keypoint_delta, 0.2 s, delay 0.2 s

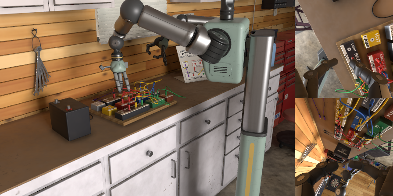R 17 367 1821, -60 65 -47, 80 44 -42, 20, tips 0 -20 128, 23 102 129, 0 18 130, -23 98 133. L -157 457 1457, 1 100 -5, -34 5 94, 25, tips 0 22 145, 23 -103 129, 0 -21 147, -23 -102 129. Base. Camera 658, -1 33 94, 100 2 0

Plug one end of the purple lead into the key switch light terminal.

R507501509495498500502502496t500500500i500500500m500500500r500504497 L507498508500499495497499503t500500500i500500500m500500500r500500500 B512526510
